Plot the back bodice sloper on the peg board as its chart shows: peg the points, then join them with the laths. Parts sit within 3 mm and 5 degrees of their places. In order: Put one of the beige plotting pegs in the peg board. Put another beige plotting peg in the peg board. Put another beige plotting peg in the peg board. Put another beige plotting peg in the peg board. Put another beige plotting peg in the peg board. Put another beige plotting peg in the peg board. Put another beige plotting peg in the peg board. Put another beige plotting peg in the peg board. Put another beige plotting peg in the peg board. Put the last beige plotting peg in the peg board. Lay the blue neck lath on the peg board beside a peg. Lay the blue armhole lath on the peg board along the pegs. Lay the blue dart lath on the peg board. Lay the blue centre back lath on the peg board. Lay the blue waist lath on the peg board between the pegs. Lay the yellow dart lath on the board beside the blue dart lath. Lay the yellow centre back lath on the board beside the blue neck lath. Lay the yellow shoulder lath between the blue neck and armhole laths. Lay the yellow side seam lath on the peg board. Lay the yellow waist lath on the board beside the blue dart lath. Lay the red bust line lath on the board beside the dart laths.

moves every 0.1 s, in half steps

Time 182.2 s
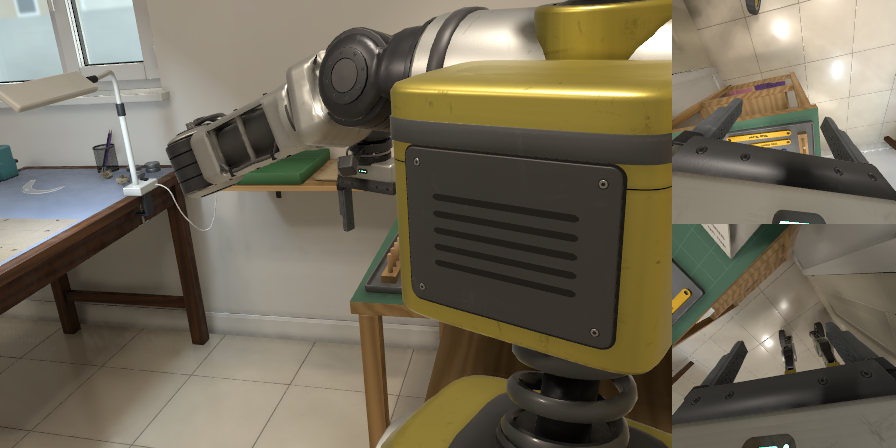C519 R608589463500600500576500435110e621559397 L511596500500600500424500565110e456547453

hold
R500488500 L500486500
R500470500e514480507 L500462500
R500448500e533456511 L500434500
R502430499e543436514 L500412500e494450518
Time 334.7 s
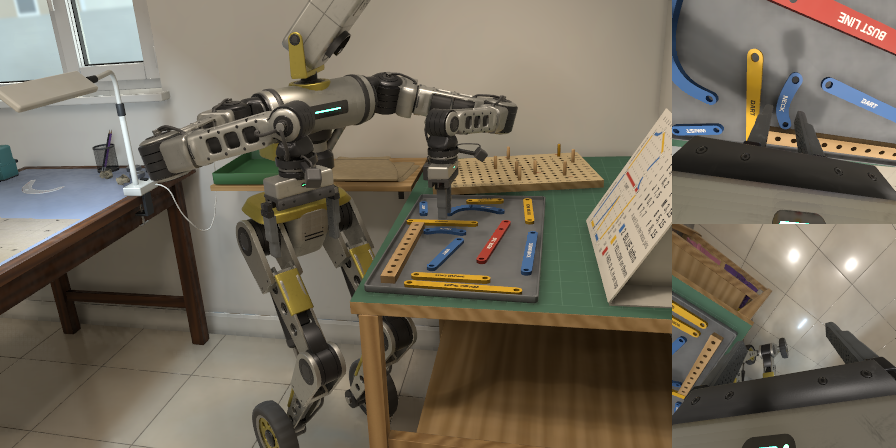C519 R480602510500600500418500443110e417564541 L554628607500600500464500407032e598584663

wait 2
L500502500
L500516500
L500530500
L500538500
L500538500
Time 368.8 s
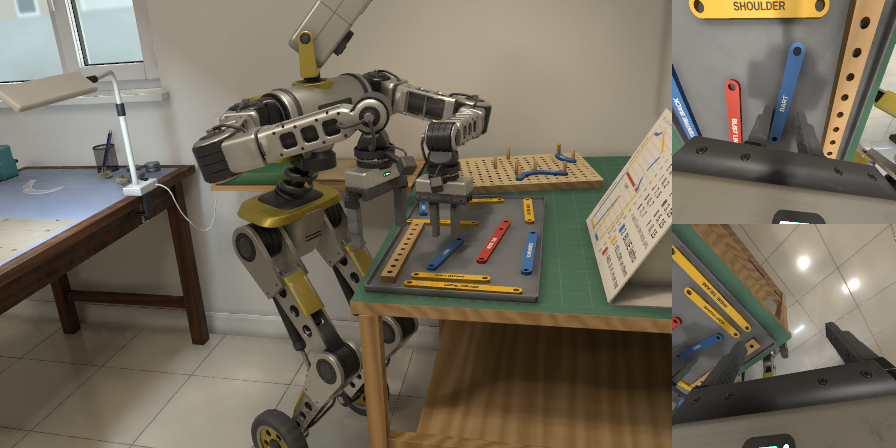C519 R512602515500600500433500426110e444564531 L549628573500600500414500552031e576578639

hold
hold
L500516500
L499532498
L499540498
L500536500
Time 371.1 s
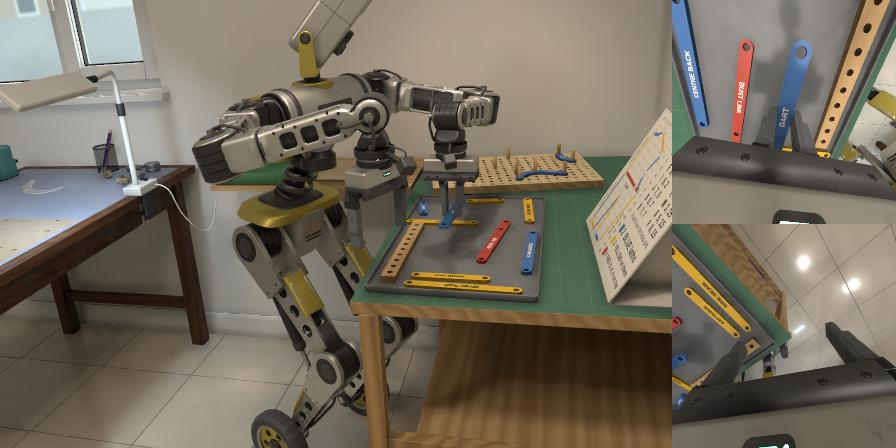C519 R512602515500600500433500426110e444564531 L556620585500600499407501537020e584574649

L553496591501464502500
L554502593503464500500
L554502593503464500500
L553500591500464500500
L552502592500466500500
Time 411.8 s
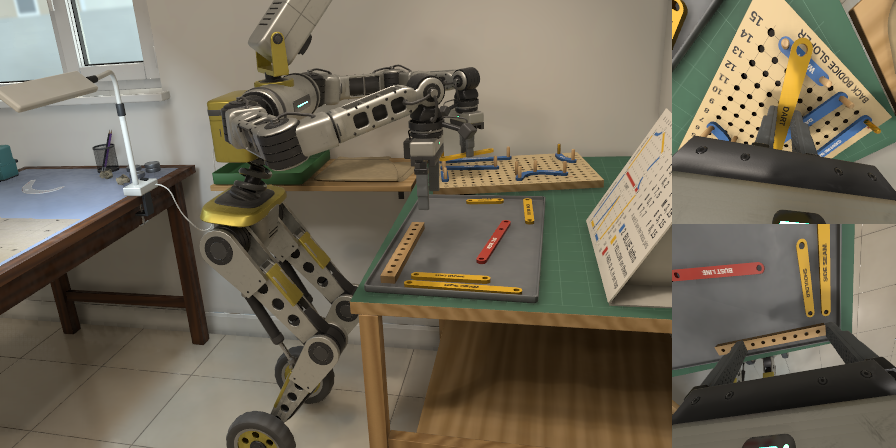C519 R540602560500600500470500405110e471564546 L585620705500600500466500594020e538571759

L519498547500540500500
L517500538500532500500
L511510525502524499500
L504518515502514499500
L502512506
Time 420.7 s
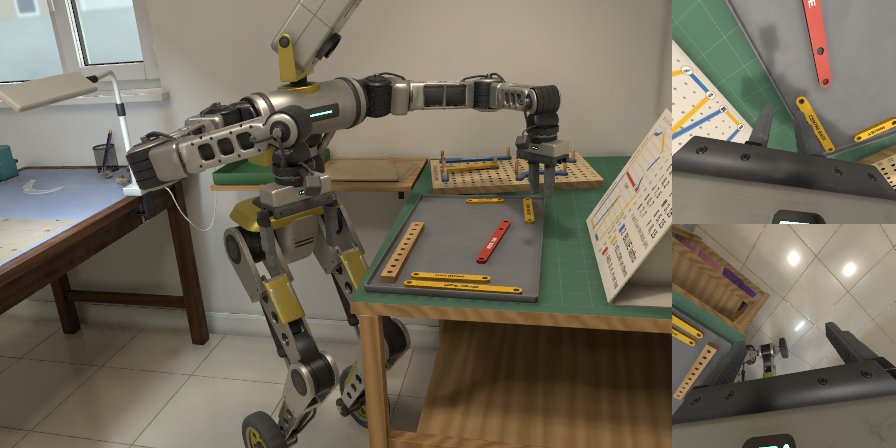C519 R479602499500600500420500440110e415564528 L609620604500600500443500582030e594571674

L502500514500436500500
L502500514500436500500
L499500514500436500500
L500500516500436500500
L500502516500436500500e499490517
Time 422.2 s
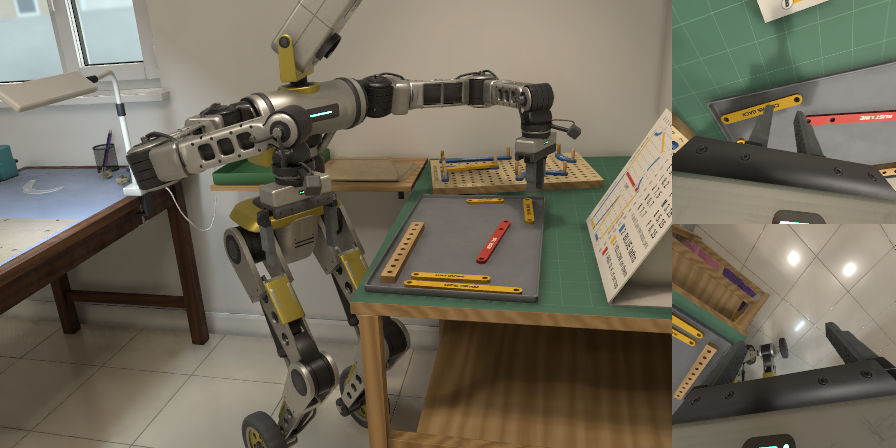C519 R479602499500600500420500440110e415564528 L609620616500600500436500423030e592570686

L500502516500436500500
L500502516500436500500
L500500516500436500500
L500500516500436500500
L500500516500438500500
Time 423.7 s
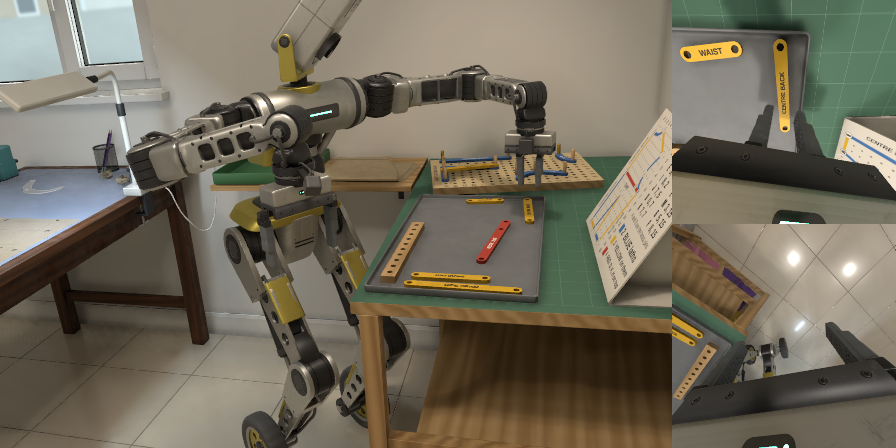C519 R479602499500600500420500440110e415564528 L609621629500600500589500455030e588568697

L501516510500460500500
L500530506500470500500
L500534503500482500500
L500530503
L500518503
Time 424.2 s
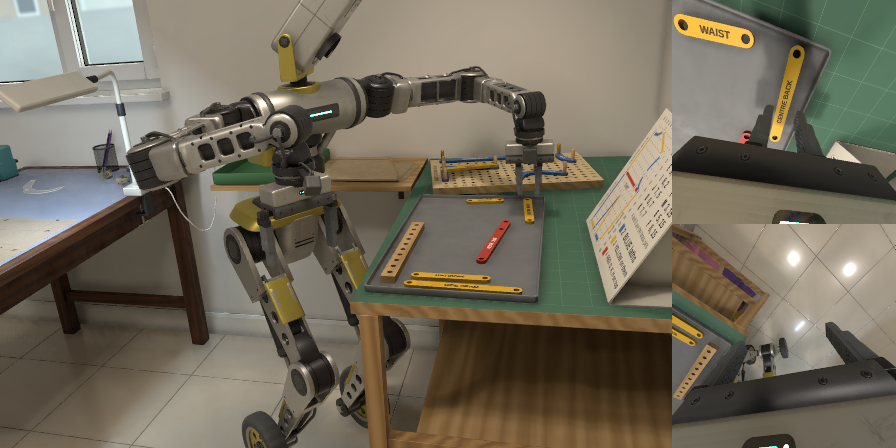C519 R479602499500600500420500440110e415564528 L609628630500600500598500478030e587569699

hold
hold
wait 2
L500516497
L502532496
L500538497
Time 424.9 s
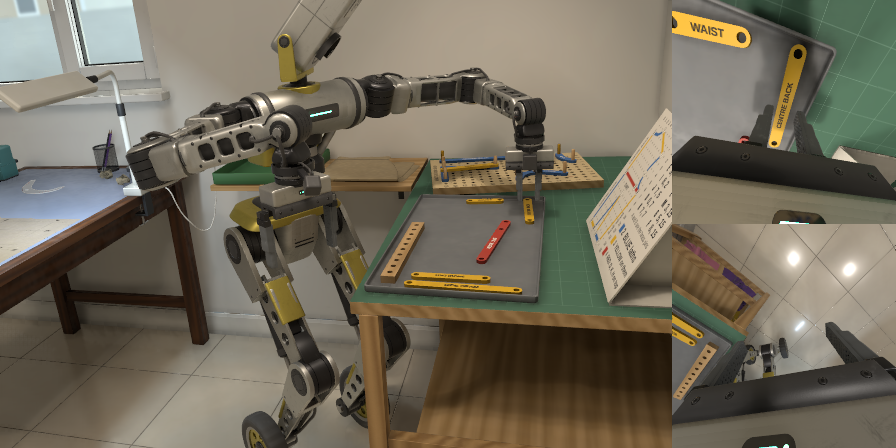C519 R479602499500600500420500440110e415564528 L609631630500600500598500478030e588569698

L499534498
L499530498
L500522500
L501512502
hold
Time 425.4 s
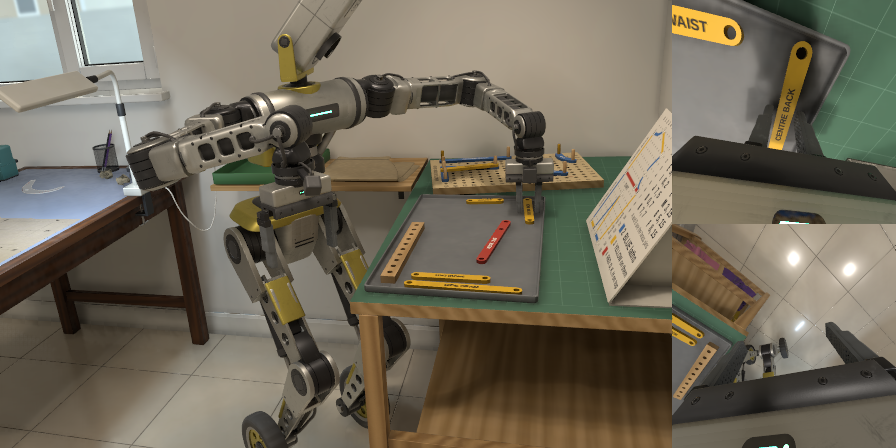C519 R479602499500600500420500440110e415564528 L609639630500600500598500478030e588571697

hold
L500500500500502500470
hold
hold
hold
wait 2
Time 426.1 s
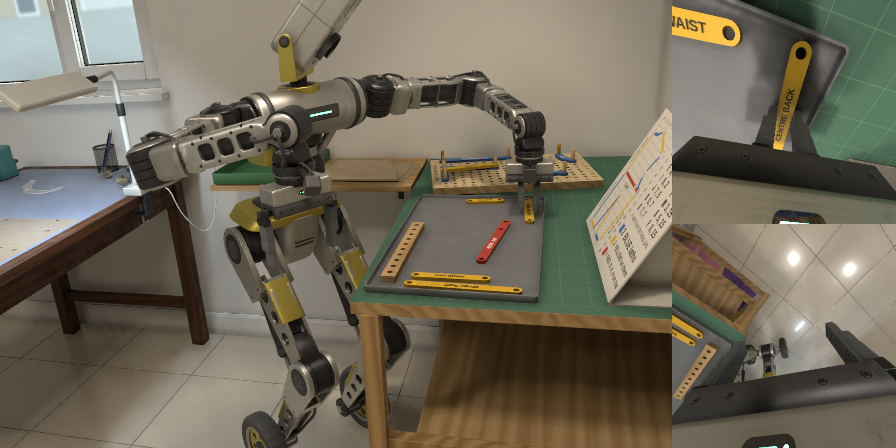C519 R479602499500600500420500440110e415564528 L609639630500600500597500477020e588571697

L500476500
L500448500
L501424504
L506414516501506502500
L516434550501520502500
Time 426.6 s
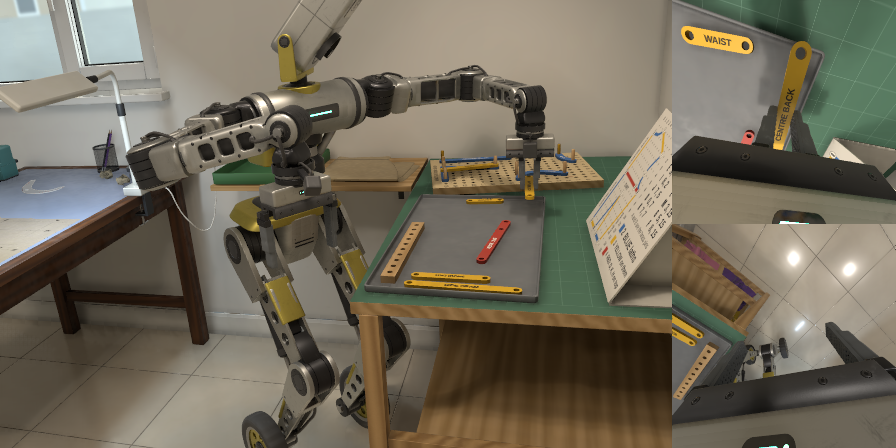C519 R479602499500600500420500440110e415564528 L610622633500600500596500473020e587568700

L527466582500532500500
L531488599500538500500
L534498602500540500500
L534500602500540500500
L532500604500540500500e459484548
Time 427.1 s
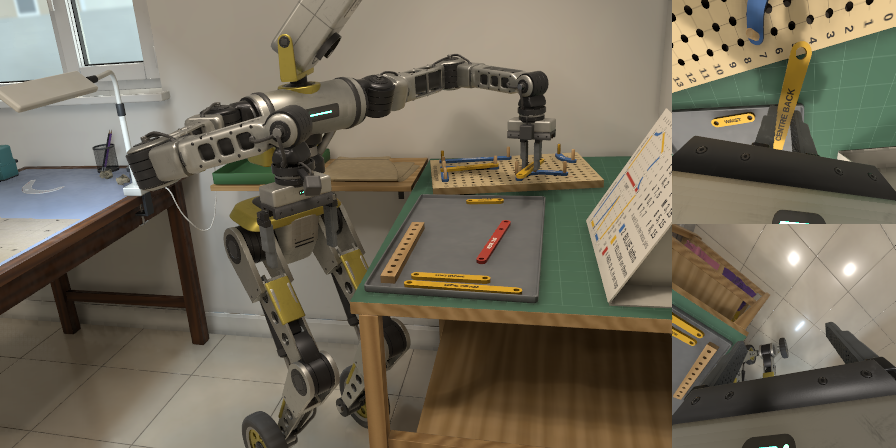C519 R479602499500600500420500440110e415564528 L618619660500600500581500441020e576561716

L532500604500540500500e461490541
L532500601502540499500e463494537
L531500602502540499500e468488527
L532500604500540500500e472492523
L534500602500540500500
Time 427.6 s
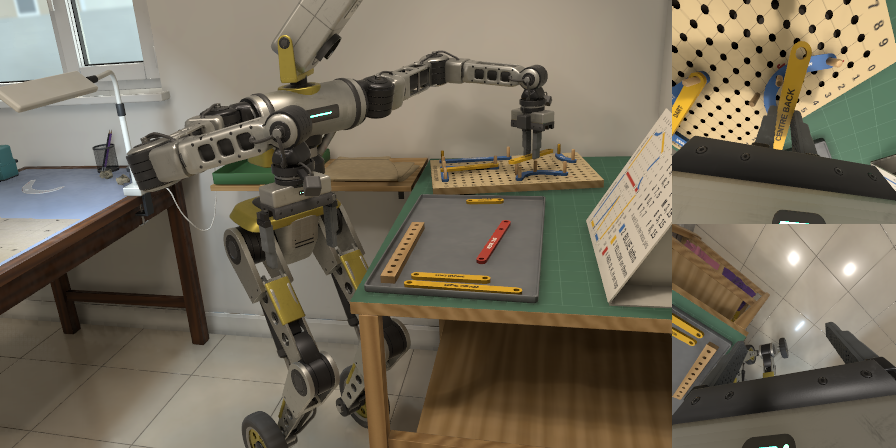C519 R479602499500600500420500440110e415565528 L626619686500600500556500417020e566559725

L534500602502540499500
L532502604502540499500
L531500602502540499500
L532500601502540499500
L531500596500540500500
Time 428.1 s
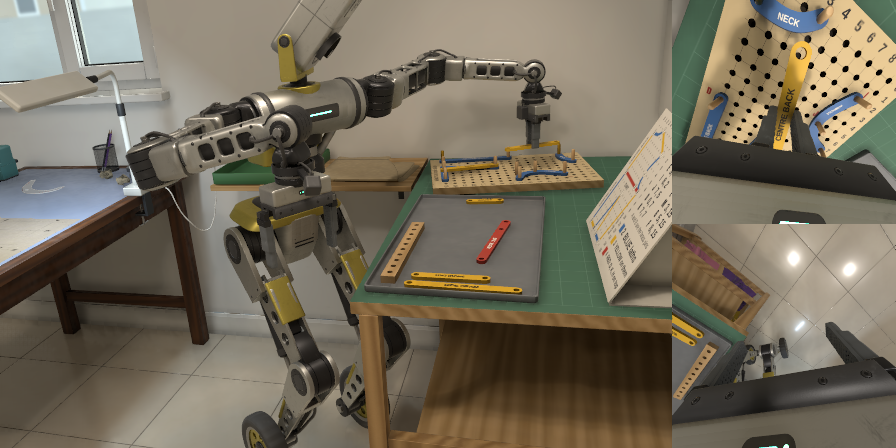C519 R479602499500600500420500440110e415564528 L636620717500600500518500402020e564558727

L529500588501536502500
L526500580503532500500
L523500567502528499500
L518502553502522499500
L513510534502516499500
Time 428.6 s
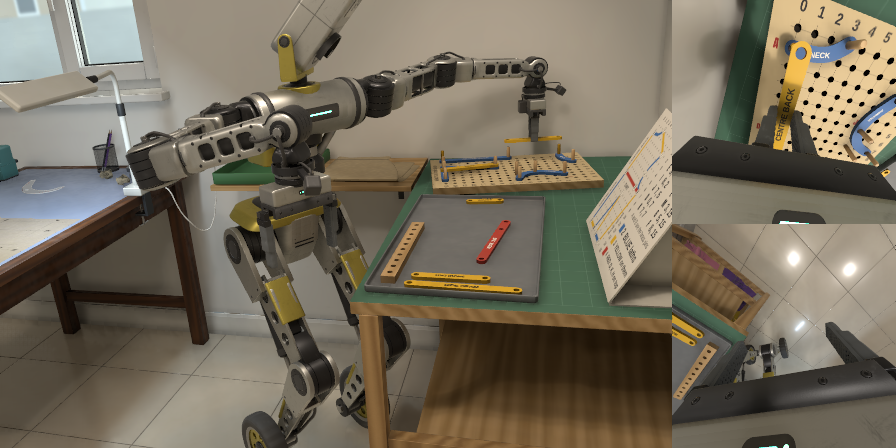C519 R479602499500600500420500440110e415564528 L641620735500600500494500400020e570560722

L508516519500510500500
L504512507500504500500
hold
hold
L500500500
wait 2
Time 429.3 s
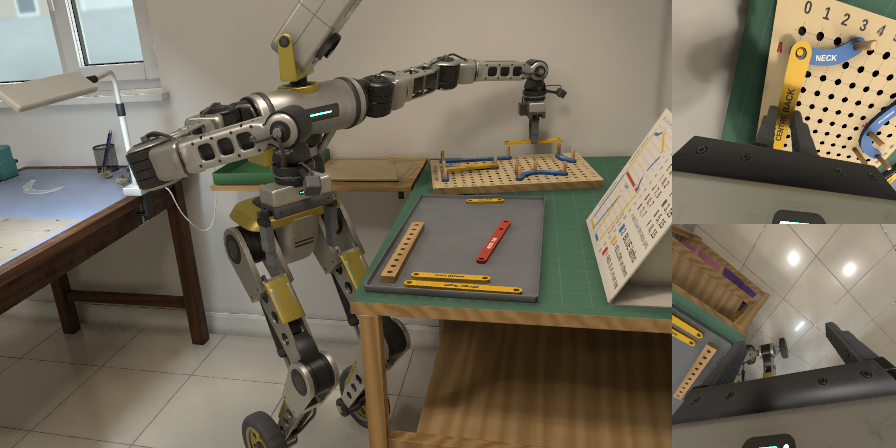C519 R479602499500600500420500440110e415564528 L642622737500600500490500401020e572561720

L502506499
L503510500
L503514500
L502518499
L500524500
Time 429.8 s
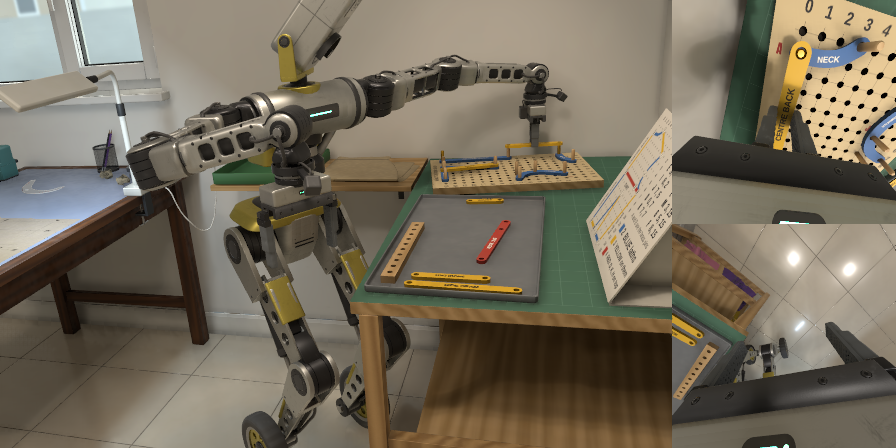C519 R479602499500600500420500440110e415564528 L642625737500600500490500401020e573562719

L500530500
L500530500
L500526500
L500514500
L500504500
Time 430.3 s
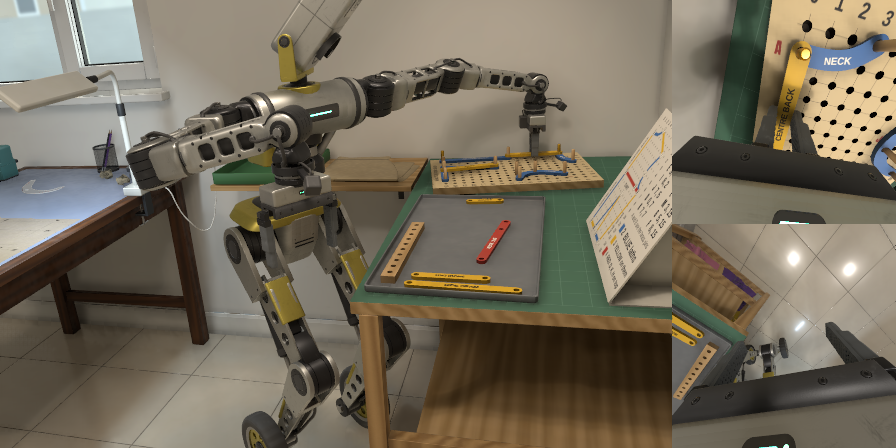C519 R479602499500600500420500440110e415564528 L643632737500600500490500401020e574563718

hold
hold
hold
L500500500500502500510
hold
L500500500500500500500
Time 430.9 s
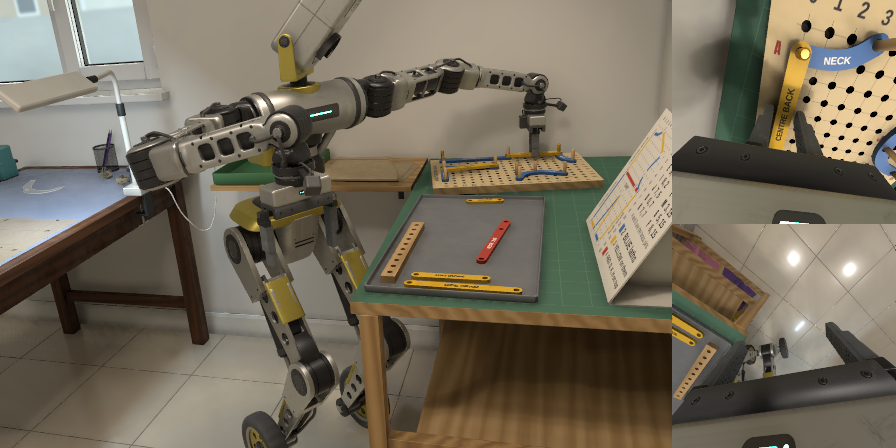C519 R479602499500600500420500440110e415564528 L642632737500600500489500401030e574563718

hold
hold
hold
L500476500
L498452494e486494514
L483448470e470490533
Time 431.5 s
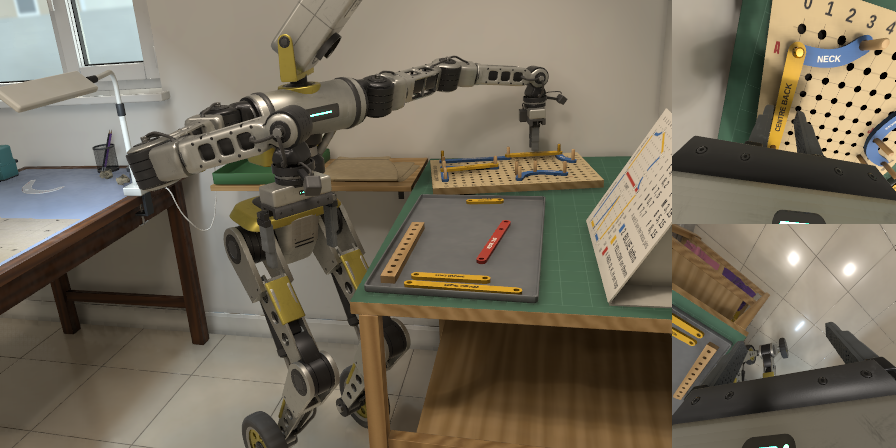C519 R479602499500600500420500440110e415564528 L642627737500600500489500401030e573562720

L470458442500502500500
L459476420
L453492406498502501500
L450500401498502501500
L450502401498502501500e476492515
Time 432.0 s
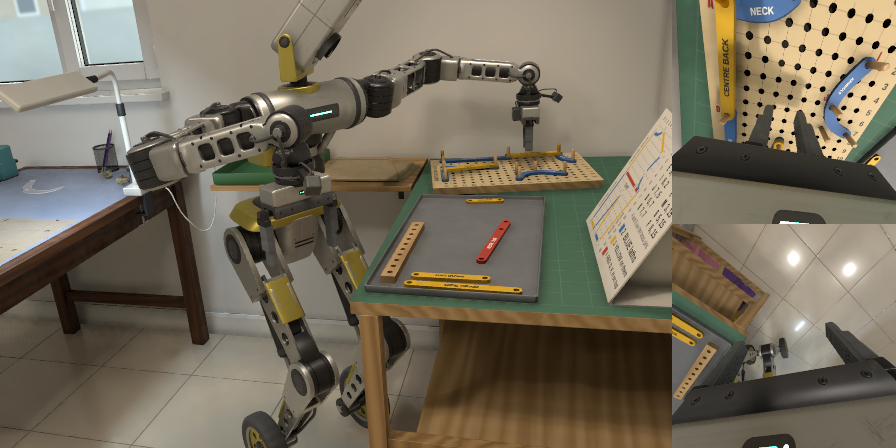C519 R479602499500600500420500440110e415564528 L630621712501600501487501401030e561557729

L450502401498502501500e486500509
L451502398498504501500e497502503
L449502399
L449502399498502501500
L450502401498502501500
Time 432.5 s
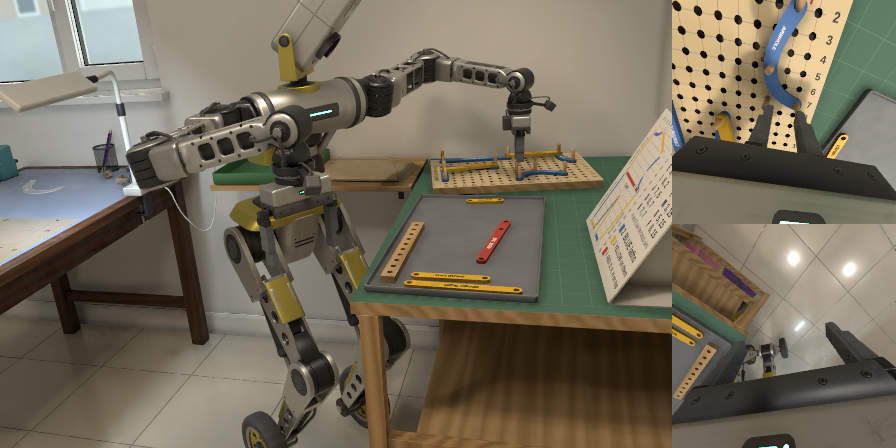C519 R479602499500600500420500440110e415564528 L618621688501600501485501401030e560557729

L450502401498504501500
L450500401e530514480
L450500401498502501500
L452500402498502501500
L449502402498504501500
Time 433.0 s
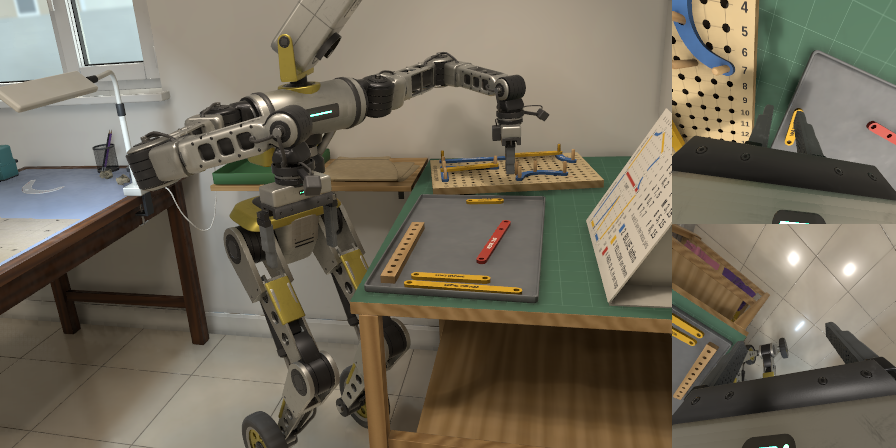C519 R479602499500600500420500440110e415564528 L604621658500600500482500402030e569560723

L450500401
L452500402500502500500
L452500402500502500500
L450500401500504500500
L452500402
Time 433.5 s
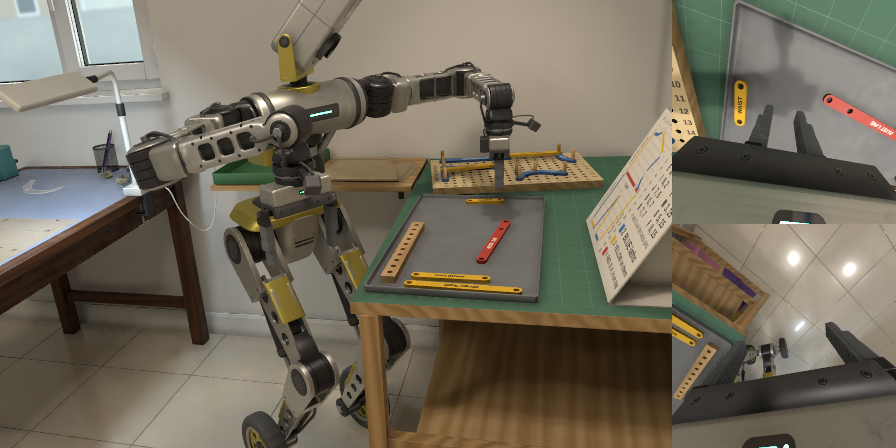C519 R479602499500600500420500440110e415564528 L590621630501600501479501402030e585566704

L450500403498502501500
L449500402498504501500e536518399
L450500401
L452500402500502500500
L452502402500502500500
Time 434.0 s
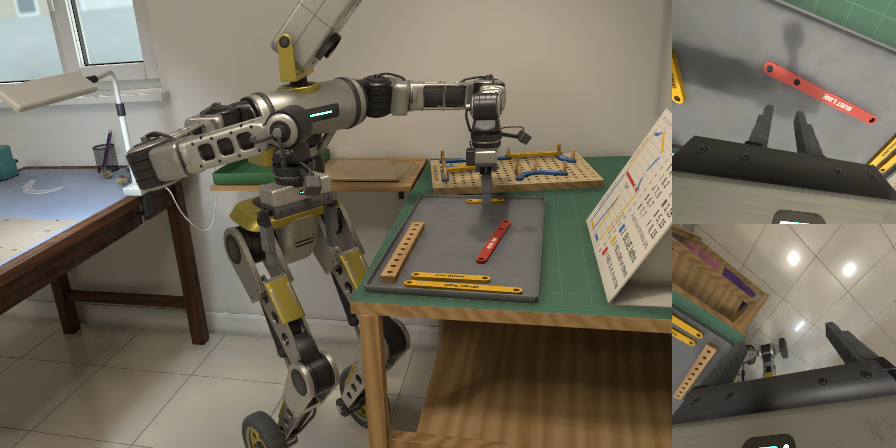C519 R479602499500600500420500440110e415564528 L577621603500600500477500403030e594572676

L452500402500504500500
L449500402
L449500402498502501500
L452500402497504500500
L452500402
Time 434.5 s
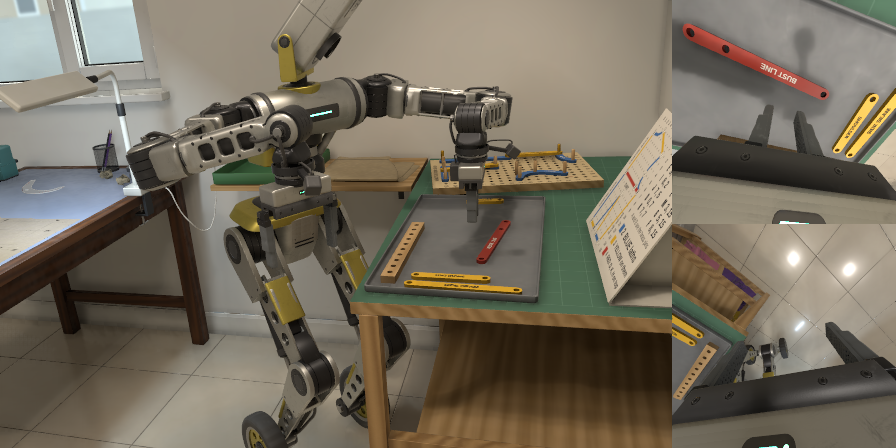C519 R479602499500600500420500440110e415564528 L564621576500600500474500404030e591575645

L452500402500502500500
L452500402500502500500
L451500405497504500500
L456500414497504500500
L463504424
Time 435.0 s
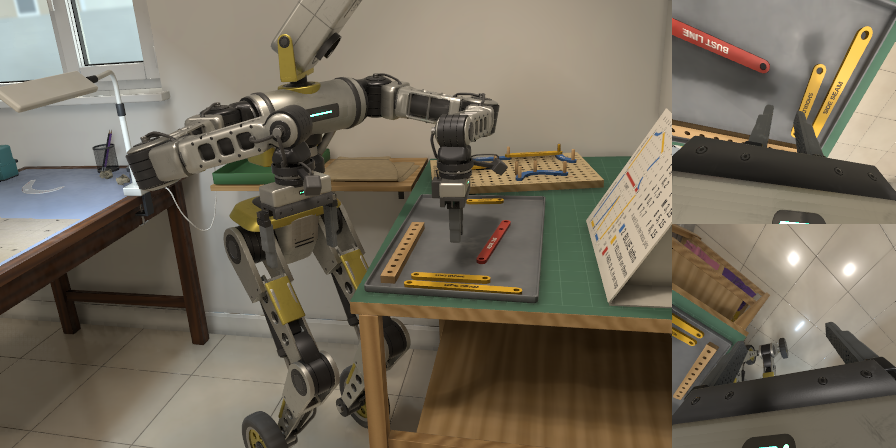C519 R479602499500600500420500440110e415564528 L551621550500600501472501404030e577574619

L473516439
L482528457
L491534476
L498530491
L502518499500502500500
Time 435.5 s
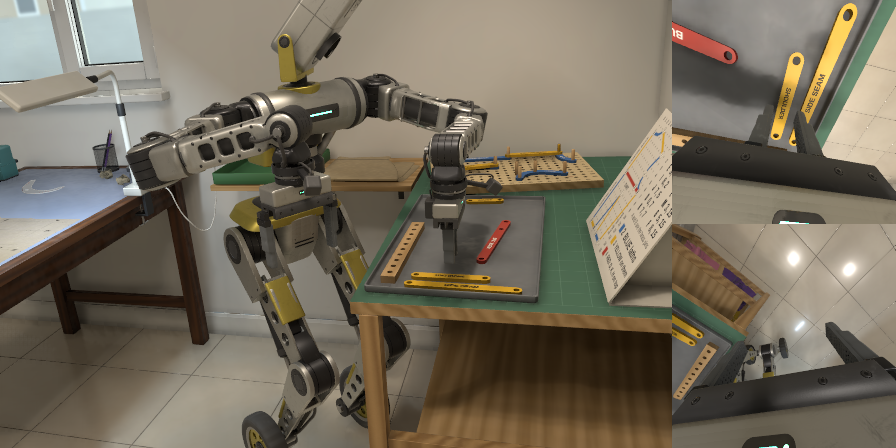C519 R479602499500600500420500440110e415564528 L547628542500600500471500404030e568576611

L501506502500502500500
L500500500
hold
hold
hold
L499516498
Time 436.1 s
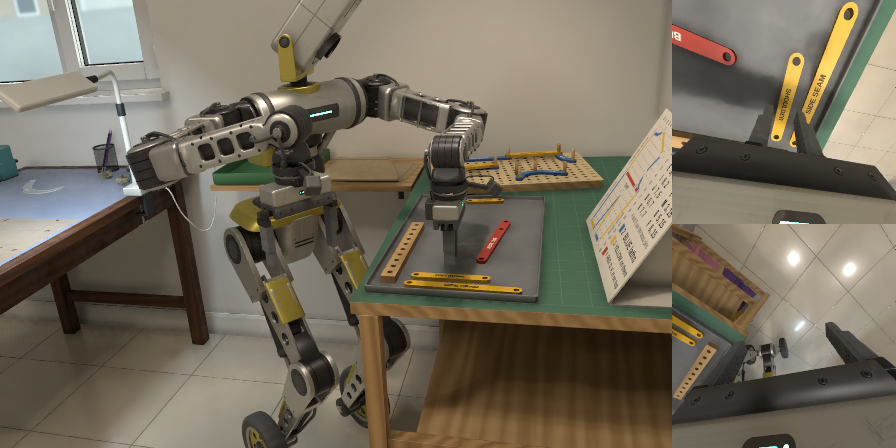C519 R479602499500600500420500440110e415564528 L547629542500600500471500404030e568576611

L496532498
L496538498
L499536498
L500530500
L501522502
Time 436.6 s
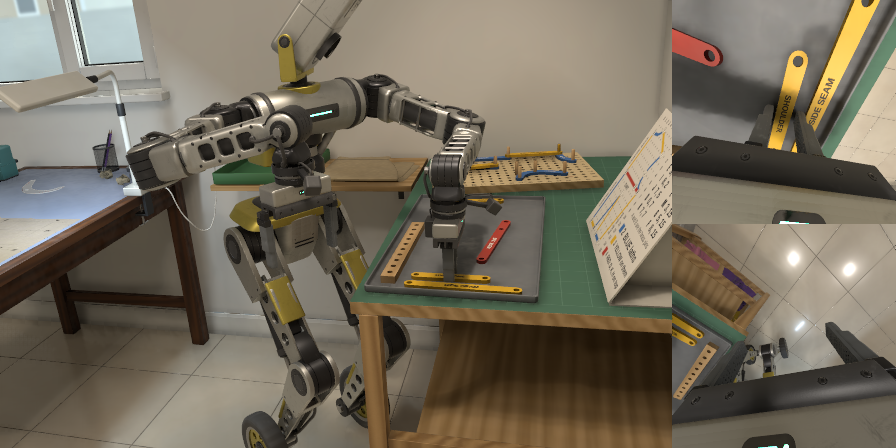C519 R479602499500600500420500440110e415564528 L547638542500600500471500404030e567580611

L500512500
hold
hold
L500500500500500500470
hold
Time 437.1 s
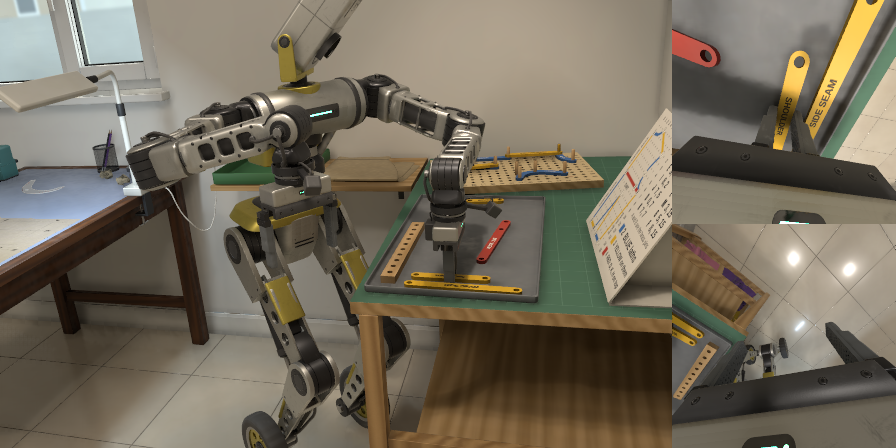C519 R479602499500600500420500440110e415564528 L547639542500600500471500404020e566581611

hold
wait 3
L500476500
L501450502
L508426509500498500500
L515416521500496500500
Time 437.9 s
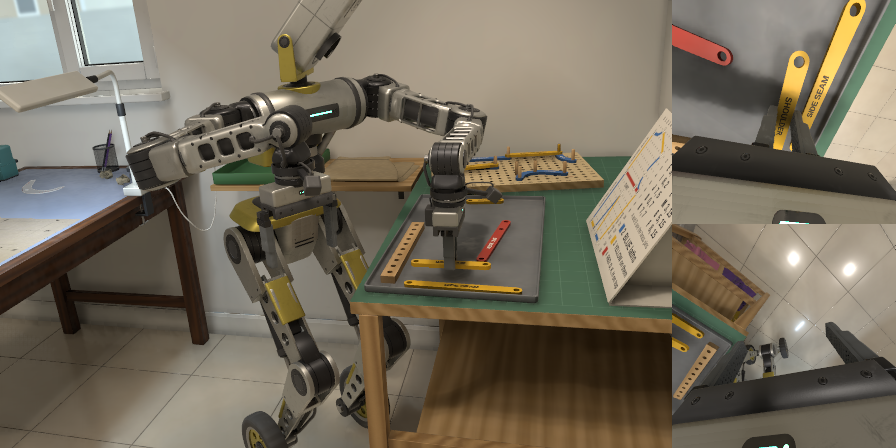C519 R479602499500600500420500440110e415564528 L547629543500600500471500404020e568577612

L533434548500488500500
L549464571500482500500
L561486582501480502500
L562498586501478502500
L561502588501478502500
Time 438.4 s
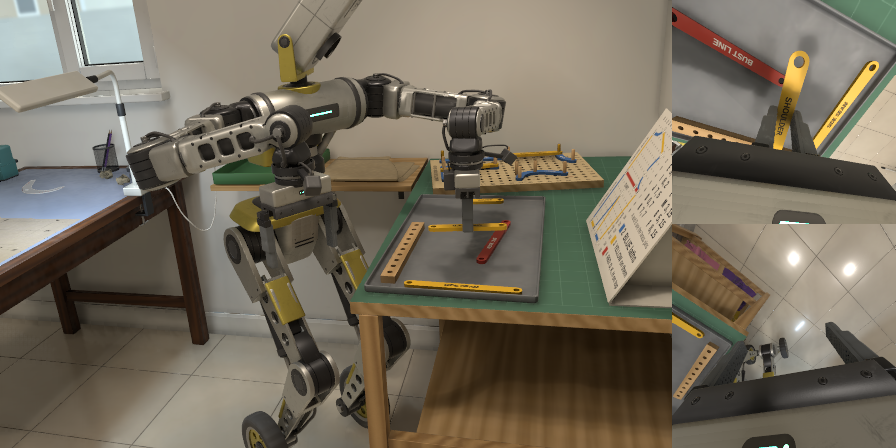C519 R479602499500600500420500440110e415564528 L560619561500600499487499401020e584574629

L563502588503478500500
L563502588503478500500
L562502586500478500500
L561502588500478500500
L561502588501478502500
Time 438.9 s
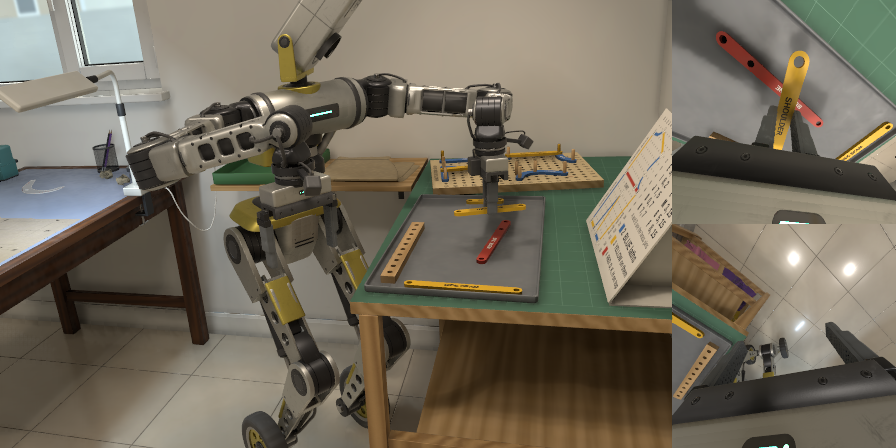C519 R479602499500600500420500440110e415564528 L577620585500600499508499400020e593574655

L562500586501478502500
L562500586502478499500
L561500585502478499500
L561500585500478500500
L562500586500478500500
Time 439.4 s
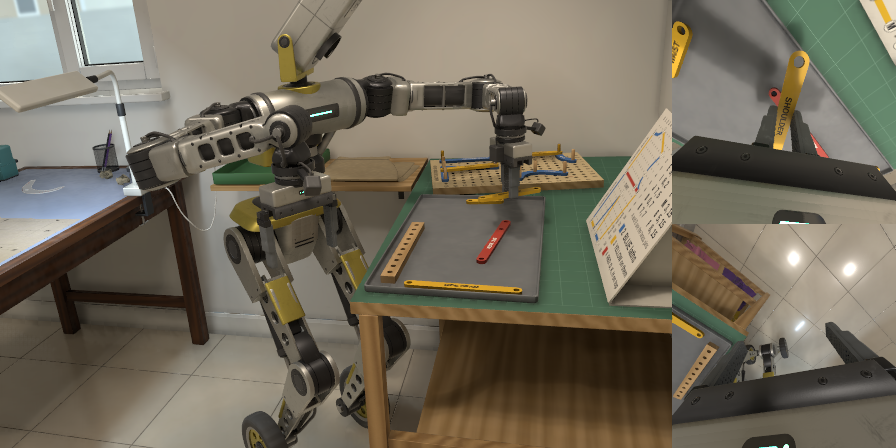C519 R479602499500600500420500440110e415564528 L594620609500600499529499404020e593572681

L562500586502478499500
L562500586503478500500
L562500586501480502500
L562500586500480500500
L561500585500478500500
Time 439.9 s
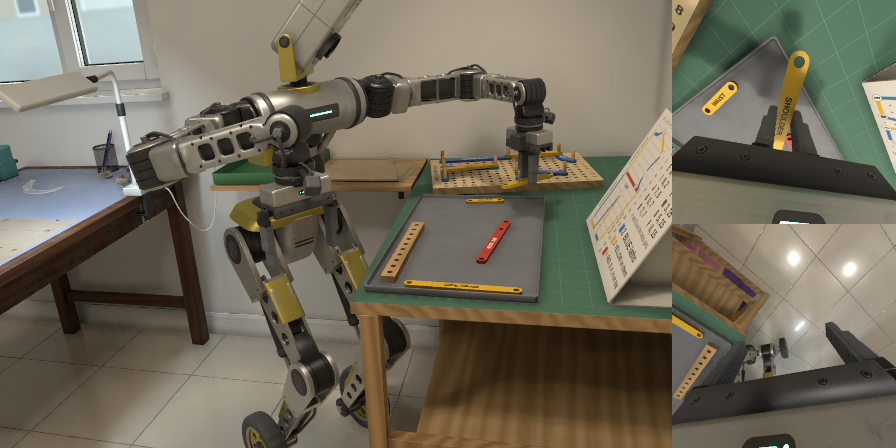C519 R479602499500600500420500440110e415564528 L610620633500600500547500412020e586567701

L561500585500478500500
L562500586502478499500
L562500586502478499500
L562498586502478499500
L562500586500478500500
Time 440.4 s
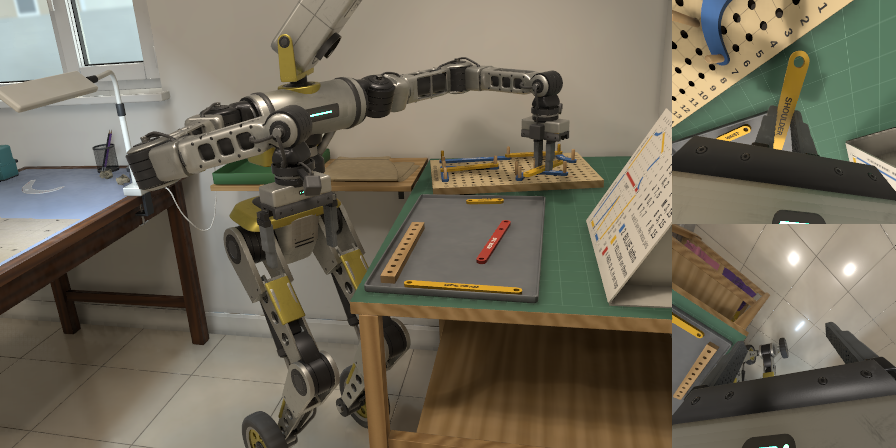C519 R479602499500600500420500440110e415564528 L627620657500600500565500424020e580563711

L561500585499478498500
L561500585500478497500
L561500585502478499500
L561500585502478499500
L558500582502480499500
